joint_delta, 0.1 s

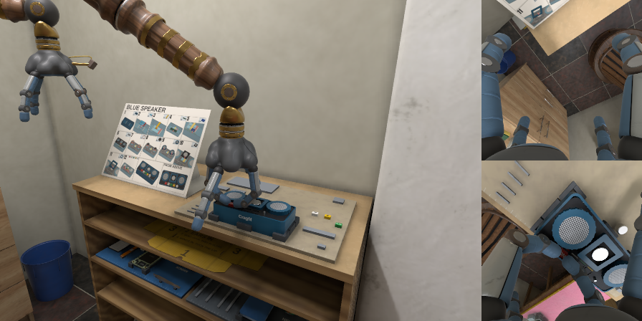R joints -41 103 124 121 97 54 -157, 551 -297 58, 0 0 -100, -21 -98 0, 10, tips 0 -15 163, 142 0 161, 0 14 162, -142 0 161. L joints 61 99 -91 116 -83 85 -35, 610 296 262, 0 0 -100, 0 -100 0, 195, tips 0 110 179, 110 0 179, 0 -110 179, -110 0 179. Torso joints 411. Camera -52 -509 373, 91 29 -29, 30 -95 1

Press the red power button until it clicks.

R500502498501498501500490t500504498i492500506m500495497r508500506
